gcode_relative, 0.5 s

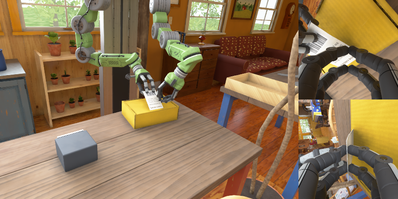R 454 -42 139, 90 -2 -43, -43 1 -90, 0, tips 18 -6 146, 18 6 146, -18 6 146, -18 -6 146. L 530 -9 129, -33 -30 -89, 66 60 -45, 0, tips 19 6 145, 18 -6 145, -18 -6 144, -18 7 144. Base. Camera 1301 -527 538, -79 45 -41, 47 88 7

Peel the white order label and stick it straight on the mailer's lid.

T1 G91 G1 X-10.6 Y-0.4 Z-26.1 A-0.1 B20.1 C-0.4 S0.5
T1 M100 (thumb) 0.0 1.7 -1.8
T1 M100 (index) 0.0 1.3 0.3
T1 M100 (ring) 0.0 1.1 -1.0
T2 G91 G1 X-8.8 Y-46.9 Z-31.3 A0.0 B0.0 C0.0 S4.5
